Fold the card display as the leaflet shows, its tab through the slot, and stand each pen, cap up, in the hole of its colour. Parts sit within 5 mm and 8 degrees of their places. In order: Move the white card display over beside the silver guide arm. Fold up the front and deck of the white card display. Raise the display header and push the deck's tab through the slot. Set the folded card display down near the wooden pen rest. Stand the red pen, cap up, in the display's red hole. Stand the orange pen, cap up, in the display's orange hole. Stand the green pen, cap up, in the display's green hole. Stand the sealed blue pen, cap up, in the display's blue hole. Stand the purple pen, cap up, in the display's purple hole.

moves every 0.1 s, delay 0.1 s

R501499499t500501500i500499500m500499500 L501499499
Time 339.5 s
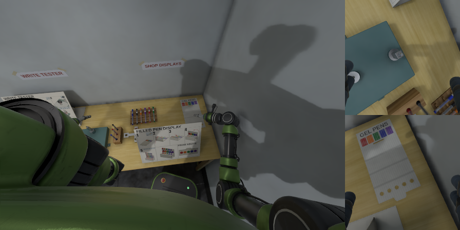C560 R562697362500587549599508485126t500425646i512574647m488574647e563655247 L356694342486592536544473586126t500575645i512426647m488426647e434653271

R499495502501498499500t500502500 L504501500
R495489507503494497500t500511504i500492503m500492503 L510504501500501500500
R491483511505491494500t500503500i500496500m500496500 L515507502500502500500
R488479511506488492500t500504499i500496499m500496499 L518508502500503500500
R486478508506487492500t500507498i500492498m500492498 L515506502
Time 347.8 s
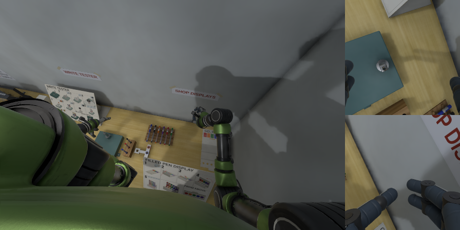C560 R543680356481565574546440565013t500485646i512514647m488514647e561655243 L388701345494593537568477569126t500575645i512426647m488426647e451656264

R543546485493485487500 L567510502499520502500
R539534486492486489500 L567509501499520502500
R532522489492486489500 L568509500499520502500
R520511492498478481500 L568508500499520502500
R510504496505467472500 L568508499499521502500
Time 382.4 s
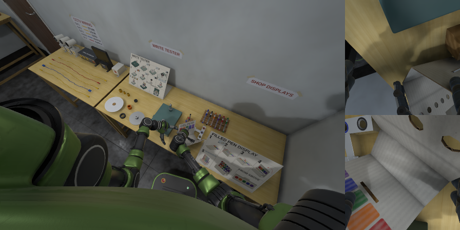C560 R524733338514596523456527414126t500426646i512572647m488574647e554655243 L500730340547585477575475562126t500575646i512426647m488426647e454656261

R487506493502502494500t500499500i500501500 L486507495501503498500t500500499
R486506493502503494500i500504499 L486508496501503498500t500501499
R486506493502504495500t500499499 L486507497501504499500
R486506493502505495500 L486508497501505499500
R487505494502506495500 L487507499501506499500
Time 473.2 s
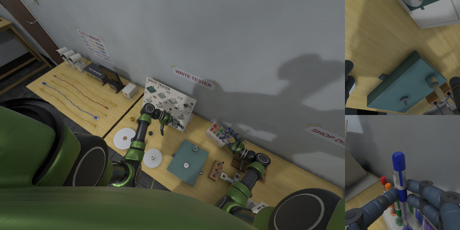C560 R592700334480529594598500521008t500487646i512512647m488512647e559656233 L502708342535590475594469516126t500575645i512426647m488426647e454655268

hold
hold
hold
hold
R500503500
R500506500
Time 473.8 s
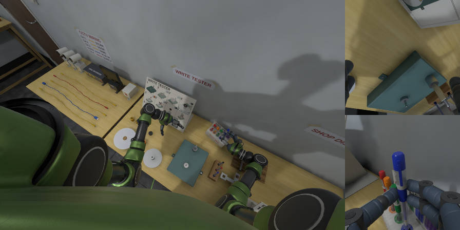C560 R592703334480528594598499521008t500487646i512512647m488512647e560656233 L503708342535590475594469516126t500575645i512426647m488426647e454655268

R500507500
R499506499
R499506499
R499506499
R500505499
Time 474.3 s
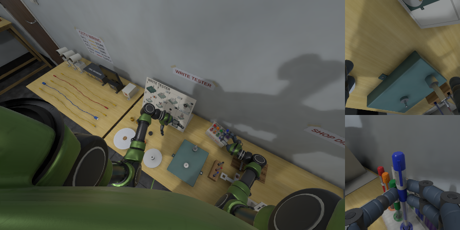C560 R592706334480528594598499521008t500487646i512512647m488512647e560656234 L502708342535590475594469516126t500575645i512426647m488426647e454655268

R500502499
hold
hold
R499510499
R499520499
R499528499
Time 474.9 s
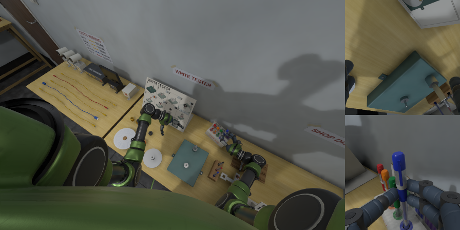C560 R592709334480528594598499521008t500487646i512512647m488512647e562656235 L503708342535590475594469516126t500575645i512426647m488426647e454655268

R500528499i500495498m500493496
R500523499
R500516499
R499510499
R499506499t500505498i500497499m500495498
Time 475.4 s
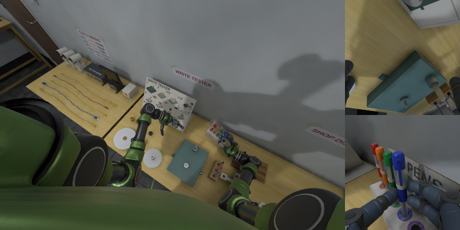C560 R592719334480528594598500521008t500487646i512512646m488512646e566655239 L502708342535590475594469516126t500575645i512426647m488426647e454655268

Rt500502500i500499500m500498500
Rt500499500i500501500m500501500
Rt500498500i500502500m500502500
Rt500497500i500503500m500503500
Rt500496500i500504500m500505500
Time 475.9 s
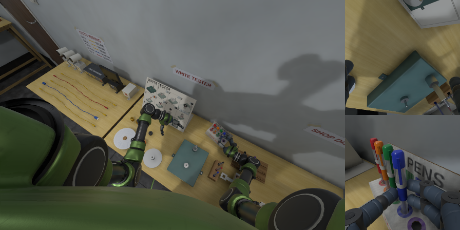C560 R592720335480528594598499521011t500485646i512514647m488513647e567655239 L503708342535590475594469516126t500575645i512426647m488426647e454655268

Rt500494500i500505500m500505500
Rm500504500
hold
hold
Ri500501500m500501500
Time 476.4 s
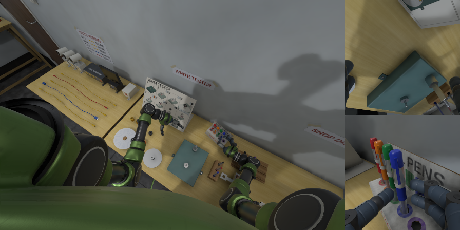C560 R592720334480528594598499521023t500479646i512519647m488519647e567655239 L502708342535590475594469516126t500575645i512426647m488426647e454655268

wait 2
R502497490499501501500
R505494480497502501500
R508494472491504501500
R511496470485507501500t500501500
R514498472481509502500
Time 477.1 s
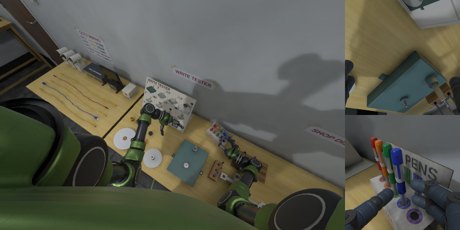C560 R594719329482532593598501519023t500479646i512519647m488519647e563656236 L502708342535590475594469516126t500575645i512426647m488426647e454655268

R518501474480510502500
R521502477479510502500
R524504480479510502500i500499500m500499500
R526504483479511502500
R527504485479511502500
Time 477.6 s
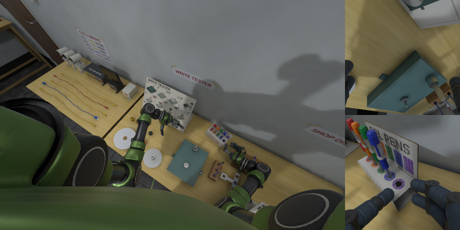C560 R603720318493560580600508503022t500480646i512519647m488519647e557656232 L503708343535590475594469516126t500575645i512426647m488426647e454655268

R528504486479511502500
R529504486479510501500t500501500m500499500
R530504487479510501500
R530504487479510502500
R530504487479511502500
